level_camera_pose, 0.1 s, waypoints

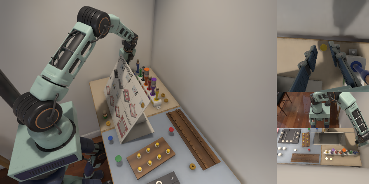R -109 632 915, -23 93 28, 77 0 64, 34. Base. Camera 714, 0 70 71, 100 0 0
R473658479477593528577500564034 B500500500

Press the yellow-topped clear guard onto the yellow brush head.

R472659479477593527577500564034
